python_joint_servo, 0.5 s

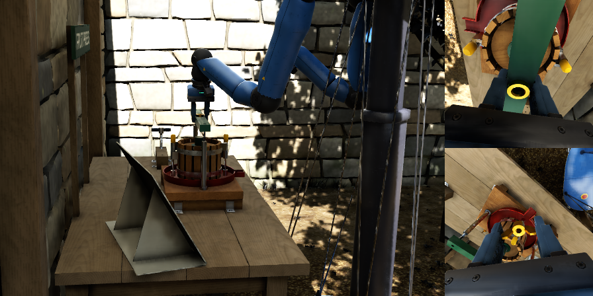R joints -20 -7 138 0 -114 -73, 385 -107 352, 28 10 -96, -96 -4 -28, 49. L joints -8 13 103 7 -106 -34, 531 122 294, 15 -15 -98, 70 71 0, 36. Torso joints 787. Base. Camera -779 1738 642, 58 -78 -21, -80 -60 2
right.servo_j([-0.345, -0.120, 2.404, -0.002, -1.986, -1.277])
right.gripper.move(0.049)
left.servo_j([-0.145, 0.233, 1.793, 0.130, -1.852, -0.589])
left.gripper.move(0.036)
torso.move(0.787)
base.move(0.000, 0.000, 0.000)

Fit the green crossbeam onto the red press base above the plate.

right.servo_j([-0.346, -0.123, 2.407, -0.002, -1.985, -1.277])
right.gripper.move(0.039)
left.servo_j([-0.145, 0.211, 1.752, 0.129, -1.787, -0.599])
left.gripper.move(0.026)
